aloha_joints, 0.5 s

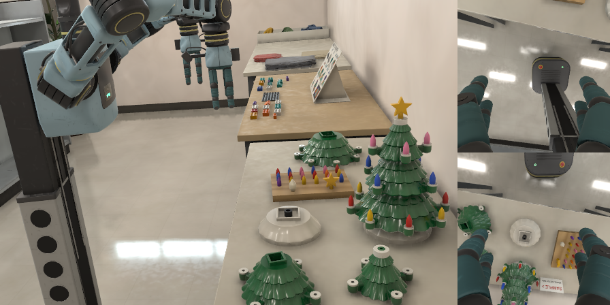R joints 137 36 -122 106 -55 81 146, 431 -137 1138, 0 0 -100, 0 100 0, 112, tips 19 -66 131, 19 66 131, -19 66 131, -19 -66 131. L joints 122 61 -98 126 -66 97 -25, 357 202 1140, 0 0 -100, 0 -100 0, 112, tips 19 66 131, 19 -66 131, -19 -66 131, -19 66 131. Torso joints 743. Base. Camera 393 -1319 1406, 3 94 -33, 99 -7 -9
[2.130, 1.065, -1.713, 2.191, -1.148, 1.697, -0.436, 1.00, 0.019, 0.066, 0.131, 0.019, -0.066, 0.131, -0.019, -0.066, 0.131, -0.019, 0.066, 0.131, 2.388, 0.626, -2.132, 1.849, -0.958, 1.405, 2.554, 1.00, 0.019, -0.066, 0.131, 0.019, 0.066, 0.131, -0.019, 0.066, 0.131, -0.019, -0.066, 0.131, 0.743, 0.000, 0.000, 0.000]

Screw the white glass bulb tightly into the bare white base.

[2.128, 1.056, -1.714, 2.184, -1.148, 1.697, -0.436, 1.00, 0.019, 0.066, 0.131, 0.019, -0.066, 0.131, -0.019, -0.066, 0.131, -0.019, 0.066, 0.131, 2.386, 0.630, -2.134, 1.847, -0.960, 1.406, 2.549, 1.00, 0.019, -0.066, 0.131, 0.019, 0.066, 0.131, -0.019, 0.066, 0.131, -0.019, -0.066, 0.131, 0.743, 0.069, -0.028, -0.158]
